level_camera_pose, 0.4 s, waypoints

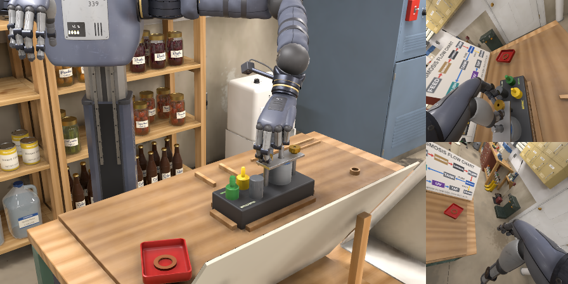R -340 221 991, 0 100 0, 4 0 -100, 96, tips 15 -12 123, 21 106 124, 4 106 125, -13 107 122, -28 104 102. L 123 464 999, 0 100 1, 42 -1 91, 17, tips 14 -31 124, 24 -63 125, 6 -63 125, -10 -43 56, -22 -42 51. Base. Camera 1445, 0 40 92, 100 0 0
R415555498500600500504500400096t500500500i500500500m500500500r500500500l500500500 L531616500500600501542499591017t500500500i500500500m500500500r500500500l500500500 B500500500

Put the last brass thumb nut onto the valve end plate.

L531616499501600500590499544003t502483495i499509497m501509496r500501500
